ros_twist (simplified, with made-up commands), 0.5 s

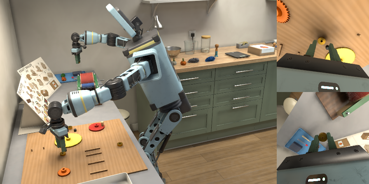R 630 -402 1042, 0 0 -100, 18 98 0, 27. L 476 670 875, 0 -1 -100, 66 -75 0, 41. Base. Camera 20 1848 1620, 4 -93 -36, -100 -3 -4

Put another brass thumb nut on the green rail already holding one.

right_twist: {linear: {x: 0.000, y: 0.000, z: 0.000}, angular: {x: 0.00, y: 0.00, z: 0.00}}
right_gripper: {position: 0.001}
left_twist: {linear: {x: -0.001, y: 0.004, z: -0.014}, angular: {x: 0.00, y: 0.00, z: 0.00}}
left_gripper: {position: 0.041}
cmd_vel: {linear: {x: 0.000, y: 0.000}, angular: {z: 0.000}}
